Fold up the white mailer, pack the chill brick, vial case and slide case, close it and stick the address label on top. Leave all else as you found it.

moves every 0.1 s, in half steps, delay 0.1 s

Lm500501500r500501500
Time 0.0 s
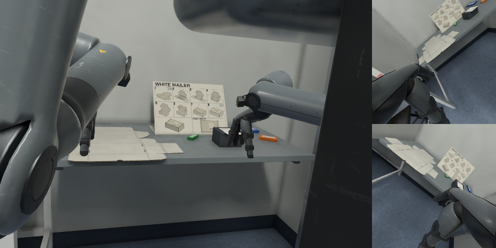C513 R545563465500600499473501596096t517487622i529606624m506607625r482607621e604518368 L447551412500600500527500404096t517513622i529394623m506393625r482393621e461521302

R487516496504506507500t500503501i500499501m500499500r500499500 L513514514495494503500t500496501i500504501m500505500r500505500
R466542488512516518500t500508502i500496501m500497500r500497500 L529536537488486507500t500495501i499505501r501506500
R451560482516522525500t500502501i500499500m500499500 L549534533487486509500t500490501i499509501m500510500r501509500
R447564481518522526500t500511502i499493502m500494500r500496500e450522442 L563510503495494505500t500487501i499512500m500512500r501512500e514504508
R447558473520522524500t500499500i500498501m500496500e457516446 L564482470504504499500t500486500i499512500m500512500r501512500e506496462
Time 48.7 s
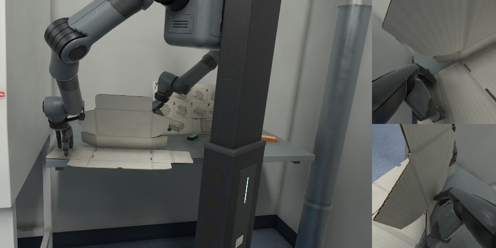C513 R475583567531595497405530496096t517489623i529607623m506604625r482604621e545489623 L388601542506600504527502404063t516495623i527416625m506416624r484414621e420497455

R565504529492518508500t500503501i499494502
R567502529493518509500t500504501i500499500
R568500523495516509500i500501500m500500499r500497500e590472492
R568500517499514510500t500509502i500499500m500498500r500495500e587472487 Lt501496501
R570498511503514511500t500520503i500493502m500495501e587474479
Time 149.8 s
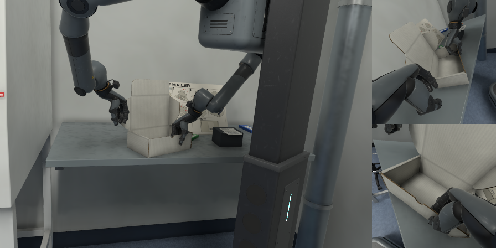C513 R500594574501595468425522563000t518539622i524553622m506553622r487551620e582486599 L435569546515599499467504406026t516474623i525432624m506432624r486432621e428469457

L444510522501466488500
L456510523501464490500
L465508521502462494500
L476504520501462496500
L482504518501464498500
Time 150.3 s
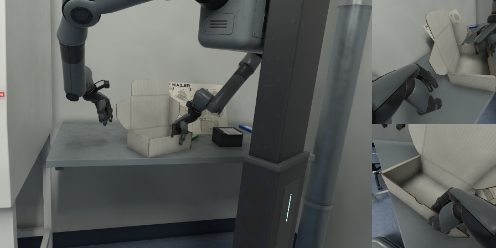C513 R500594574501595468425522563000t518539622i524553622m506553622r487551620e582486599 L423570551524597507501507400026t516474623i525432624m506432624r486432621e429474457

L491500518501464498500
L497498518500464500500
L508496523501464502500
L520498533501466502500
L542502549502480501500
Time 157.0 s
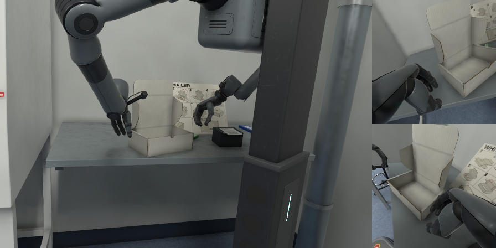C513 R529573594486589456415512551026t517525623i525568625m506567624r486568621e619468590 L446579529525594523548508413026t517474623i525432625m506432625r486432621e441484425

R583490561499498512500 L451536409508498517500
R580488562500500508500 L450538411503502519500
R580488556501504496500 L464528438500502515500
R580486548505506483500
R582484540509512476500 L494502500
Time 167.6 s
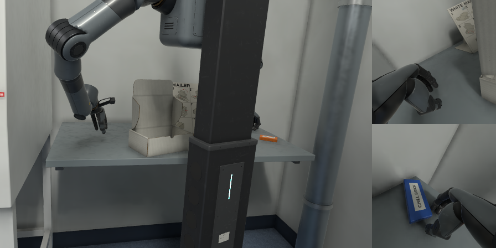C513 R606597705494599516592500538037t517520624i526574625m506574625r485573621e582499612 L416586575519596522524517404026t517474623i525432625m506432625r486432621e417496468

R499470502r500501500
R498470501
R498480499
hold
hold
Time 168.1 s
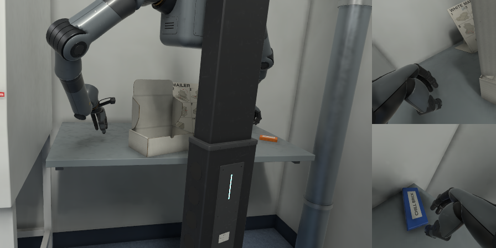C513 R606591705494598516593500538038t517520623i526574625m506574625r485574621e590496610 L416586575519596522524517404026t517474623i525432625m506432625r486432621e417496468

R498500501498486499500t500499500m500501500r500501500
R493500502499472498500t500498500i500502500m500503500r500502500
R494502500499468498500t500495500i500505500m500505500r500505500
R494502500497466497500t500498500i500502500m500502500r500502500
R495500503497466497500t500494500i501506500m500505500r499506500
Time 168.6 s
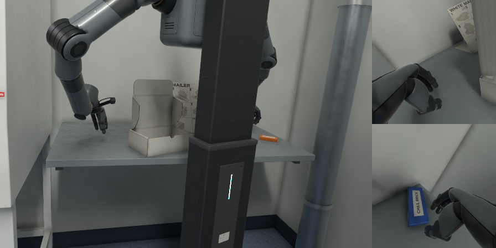C513 R605591705492599513584499555044t517517624i526577625m506577625r485577621e594494609 L416586575519596522524517404026t517474623i525432625m506432625r486432621e417496468

R495502503499468498500t500498500i500502500m500502500r500502500
R493504502499468498500t500493500i501506500m500507500r499506500
R493500502499468498500t500498500i500501500m500502500r500501500
R493500502497468497500t500493500i501506500m500506500r499506500
R493502502497466497500t500498500i500502500m500501500r500502500
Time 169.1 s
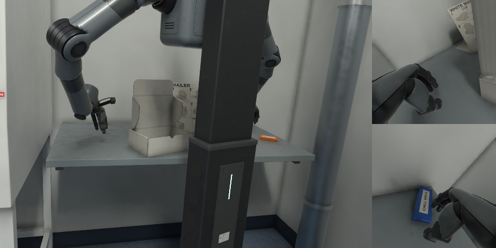C513 R604591706492599508563499578055t517511624i527582625m506583625r484582621e596493608 L416586575519596522524517404026t517474623i525432625m506432625r486432621e417496468

R493500504499466498500t500493500i501507500m500507500r499507500
R495500503499468498500t500498500i500502500m500502500r500502500
R495502503499468498500t500493500i501507500m500507500r499507500
R493502502497468497500t500497500i500503500m500503500r500503500
R491502502497468497500t500493500i501507500m500507500r499507500
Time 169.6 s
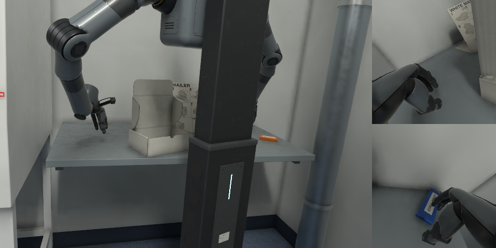C513 R602592707493600504536499593069t517504624i527590625m506590625r484590621e596491610 L416586575519596522524517404026t517474623i525432625m506432625r486432621e417496468

R493502502499470498500t500497500i500503500m500503500r500503500
R496514499499476498500t500495500i500505500m500505500r500505500
R498522499499484498500
R498526499498492499500
R499522502
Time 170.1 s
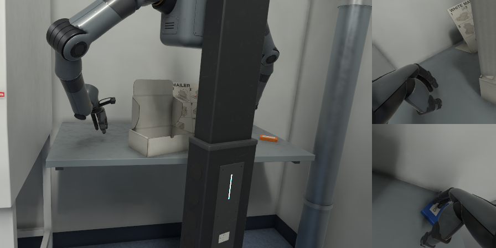C513 R601595707495600501515500599082t516497624i528596625m506596625r483596621e590491614 L416586575519596522524517404026t517474623i525432625m506432625r486432621e417496468

R499512502
R499510498500500500500
Rm500503500
Rm500504500
R497508495496500499500
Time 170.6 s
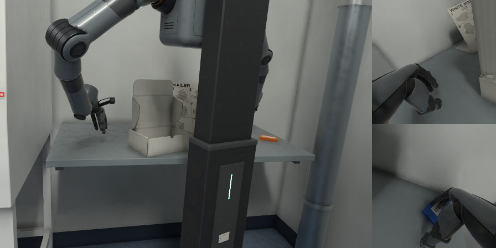C513 R601596708495600502514499599082t516497624i528597625m506593624r483597621e587493615 L416586575519596522524517404026t517474623i525432625m506432625r486432621e417496468

R495508495496500491500m500506501
R494510492494502484500m500506501
R498510477495504488500
R505508460497506497500m500505501
R509508453498510501500e558488464
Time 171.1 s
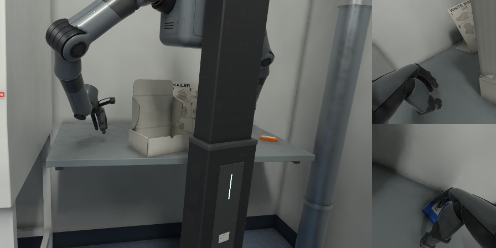C513 R601597705504600500516499599086t516497624i528597625m506602624r483597621e593494610 L415586575520596522524517404026t517474623i525432625m506432625r486432621e417496468

R508506450498512501500i500499499m500497501
R504506449496514501500m500494501
R501506451496516501500m500492501
R497506451498520501500m500491501
R495506451498524501500m500491501
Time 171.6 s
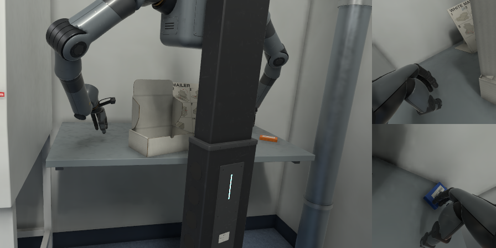C513 R602597694504600500526499597086t516497624i528596624m506603624r483597621e603491603 L416586575519596522524517404026t517474623i525432625m506432625r486432621e417496468

R494504455498526501500
R492496460498526499500i500500501m500500499
R487496459500528500500
R482498460500530500500
R482500462500530500500m500501500
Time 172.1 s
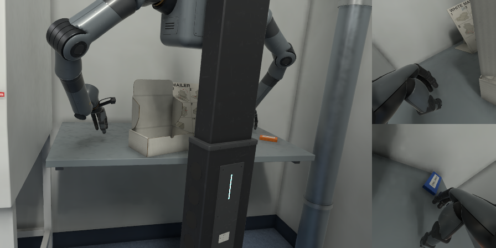C513 R599598681503600499550500586083t516497624i528597625m506596624r483597621e609491595 L416586575519596522524517404026t517474623i525432625m506432625r486432621e417496468

R483496466498528499500
R492474483498510499500e515478498
R501456498501490498500i500501500e528456504
R509466505501474496500i500500499
R510486507499466498500
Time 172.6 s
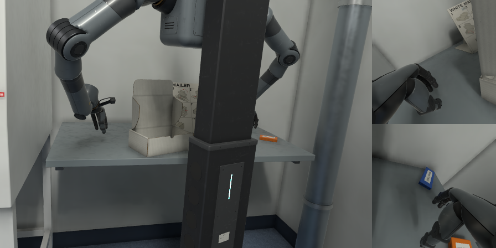C513 R597592676504600499557499582083t516497624i528597625m506597624r483597621e613486594 L416586575519596522524517404026t517474623i525432625m506432625r486432621e417496468

R512496510499462498500
R512498510499462496500i500499500m500499500r500499500
R512498508499464496500i500500501
R514496510501464496500
R512496510501464496500
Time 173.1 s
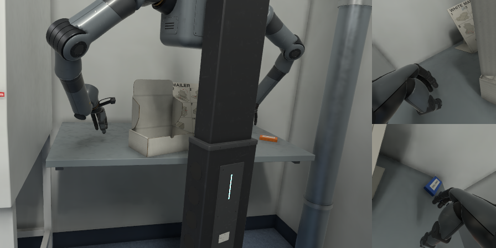C513 R600590679508600499527498596083t516497624i528596625m506596624r483596621e615482594 L416586575519596522524517404026t517474623i525432625m506432625r486432621e417496468

R512496508501464496500i500501500
R512496510501464498500t501504501i500498500m500499500
R512498510499464498500t500501500i500499500m500500501
R512498508499464496500t500503500m500499500
R510498507501464496500t500507501i500498501m500497500
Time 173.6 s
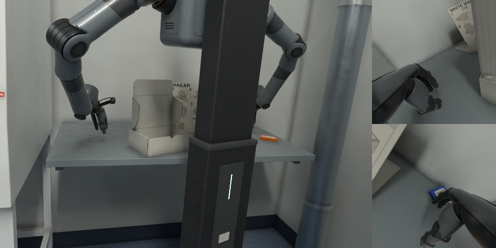C513 R603589681512599503493498600080t517499624i528595625m506596625r483596621e616481593 L416586575519596522524517404026t517474623i525432625m506432625r486432621e417496468

R512498508501464496500t500501500i500500499m500499500
R512496510501464496500t500497499i500500499m500501500
R512496510499464496500t500495499i500501499
R512498510499464498500m500501500r500499500
R512496510501464498500t500499500
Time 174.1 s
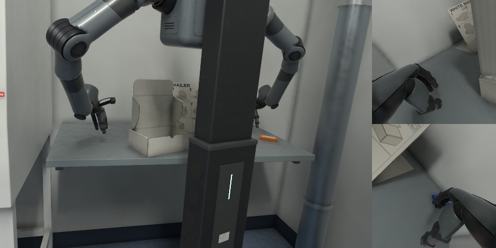C513 R607589684514599507459499591080t517499624i528595625m506595625r483596621e614485592 L416586575519596522524517404026t517474623i525432625m506432625r486432621e417496468

R511498505501466496500
R505498504501478498500
hold
hold
R495464526505492495500t500499500i500501500m500501500r500501500 L504500455507502496500t500501501m500499500r500499500
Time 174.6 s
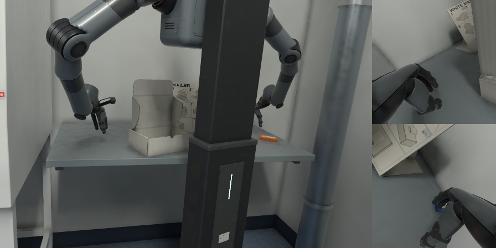C513 R608588685514599510442500581081t517498624i528595625m506595625r483595621e613487593 L416586575519596522524517404026t517474623i525432625m506432625r486432621e417496468

R487428553512482489500t500498500i500502500m500502500r500502500 L507500408514502494500
R485410562514476487500 L507502379516500496500
R484412558512476487500t500498500i500502500m500502500r500503500e503460526 L505500381514498496500
R485412560512476489500m500502500e499464525 L503502387503498497500
R485416562512476489500t500498500i500502500m500503500r500503500 L504504391494498498500
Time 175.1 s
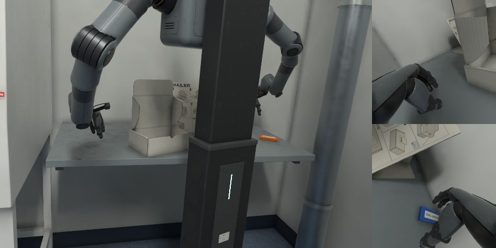C513 R605569699521595523428499570085t516496624i528598625m506598625r483598621e614476600 L417586550524592531525525407027t516475624i525432625m506431625r485431621e444498448

R482416564512476489500m500502500 L503502393490500499500
R484422558512478489500 L506500391489500501500
R492448535508486494500 L508500390490500506500
R499482510 L510500399492500508500
L507498438494500507500
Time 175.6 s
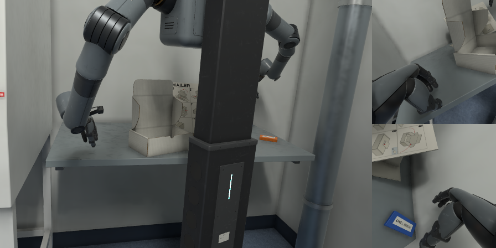C513 R602551712524591535417500556089t516494623i528599625m506600625r483600621e613470605 L418586521521595524525518405027t516475624i525432625m506431625r485431621e454486437

hold
hold
L497502503
hold
hold
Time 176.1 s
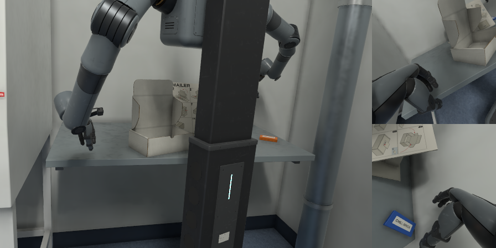C513 R602551712523591535417500556089t516494623i528599625m506600625r483600621e613470605 L419586516519596522524517404027t516475624i525432625m506431625r485431621e455485436

R501498498 L503500497
L501500496
hold
R498500499
L500500500
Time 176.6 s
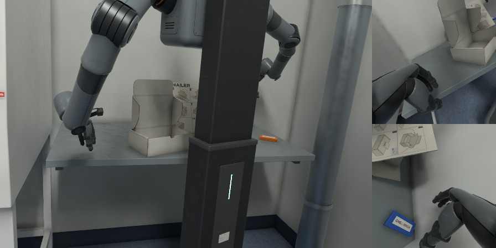C513 R602551712523591535417500556089t516494623i528599625m506600625r483600621e613470605 L419586516519596522524517404027t516475624i525432625m506431625r485431621e455485436

hold
R502502501 L500502500
R502512501e500510500 L500512500e500512500
R500524500e502524499 L500524500e500526500
R498536499e502536499 L500536500e501536498
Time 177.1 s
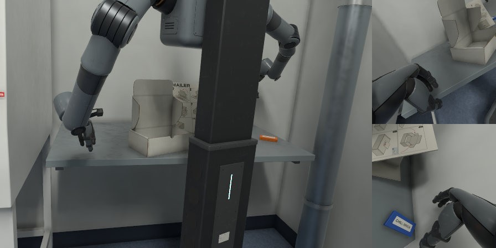C513 R602553712523591535417500556089t516494623i528599625m506600625r483600621e613473605 L419588516519596522524517404027t516475624i525432625m506431625r485431621e456488436

R498546499e500544500 L500546500e499544502
R500552500e498550501 L500552500e501550504
R500550500e498550499 L500550500e501548504
R500544500e498546499 L500544500e499544502
R500538500e500538500 L500538500e500538500
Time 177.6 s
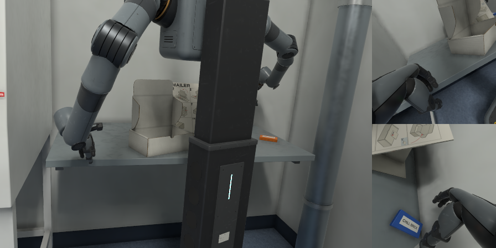C513 R602565712523591535417500556089t516494623i528599625m506600625r483600621e612486605 L419600516519596522524517404027t516475624i525432625m506431625r485431621e456500436

R500538500e500538500 L500538500e500538500
R500536500e502538501 L500538500e500538500
R500538500e500540500 L500540500e500540500
R500540500e500540500 L500540500e500540500
R500540500e500540500 L500540500e500540500
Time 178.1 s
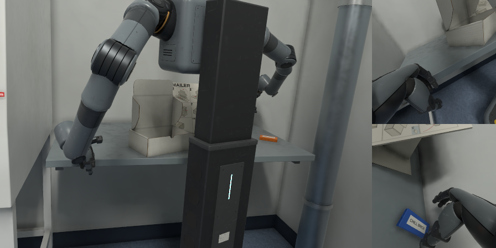C513 R602576712523591535417500556089t516494623i528599625m506600625r483600621e612496605 L419611516519596522524517404027t516475624i525432625m506431625r485431621e456511436

R500538500e502538501 L500538500e501538498
R499540502e502540501 L499542502e496540499
R499546502e500544500 L499544502e496542499
R500542500e502542499 L499542502e496542499
R500532500e505534497 L499532502e497536495
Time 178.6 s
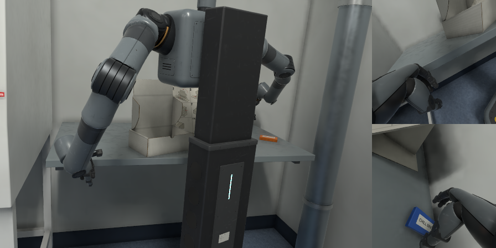C513 R602587712523591535417500556089t516494623i528599625m506600625r483600621e613507605 L419622515519596522525517405027t516475624i525432625m506431625r485431621e456522436

R500518500e504520499 L500518500e497520495
Re502508499 Le498506499
hold
hold
hold
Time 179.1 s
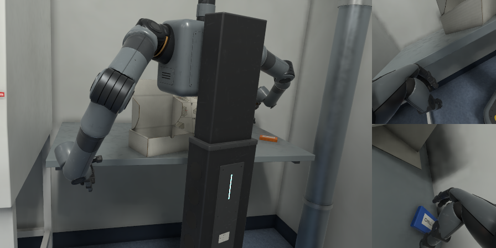C513 R602591712523591535417500556089t516494623i528599625m506600625r483600621e613510605 L419626516519596522524517404027t516475624i525432625m506431625r485431621e455525436

R512508530501502498500
R524514557
R518520553
R510528532
R504530514
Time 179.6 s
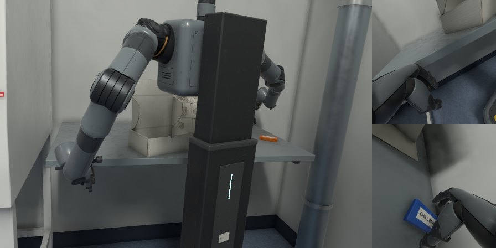C513 R606594721524591534418500557089t516494624i528599625m506600625r483600621e601519614 L419626516519596522524517404027t516475624i525432625m506431625r485431621e455525436

R501528502
R500516500
hold
hold
hold
